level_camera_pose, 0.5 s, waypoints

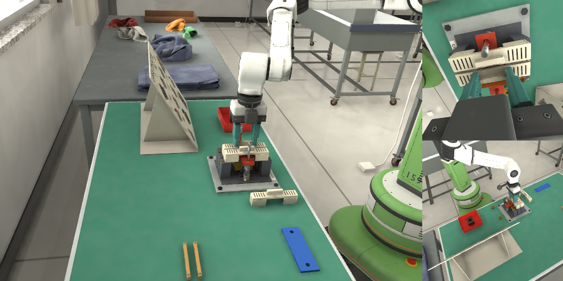R 122 525 935, 0 100 0, -99 0 -15, 43. Base. Camera 639, 2 49 87, 100 -4 0
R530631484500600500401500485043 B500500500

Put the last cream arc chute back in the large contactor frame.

R530631484499600500401499485056
